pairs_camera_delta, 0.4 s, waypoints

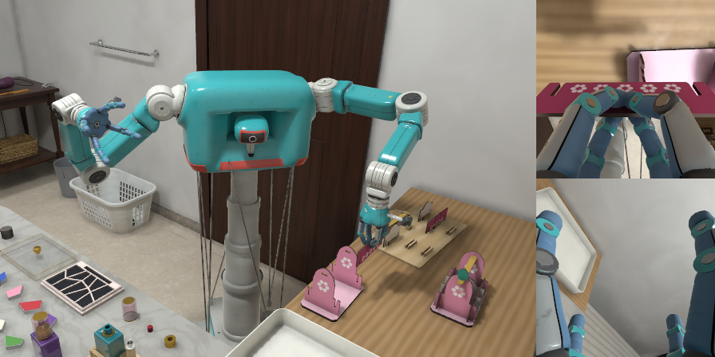R -380 -111 1090, 75 37 -55, -58 -3 -81, 126, tips 0 -73 123, 72 0 123, 0 72 123, -72 0 123. L 297 186 1279, -4 91 42, 11 42 -90, 2, tips 0 6 122, 7 0 123, 0 -9 123, -9 0 123. Base. Camera 853, 4 -91 -42

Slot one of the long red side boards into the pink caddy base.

R: position x=+0 y=+0 z=+0 rotation rx=-0.1 ry=+0.0 rz=+0.0 | L: position x=-55 y=+23 z=-56 rotation rx=+0.0 ry=-0.1 rz=+0.0 grip=-2 thumb thumb_x=+0 thumb_y=-29 thumb_z=-26 index index_x=-39 index_y=+0 index_z=-44 middle middle_x=+0 middle_y=+40 middle_z=-42 ring ring_x=+39 ring_y=+0 ring_z=-44 | base forward=+1 left=+0 turn_left=+0.0
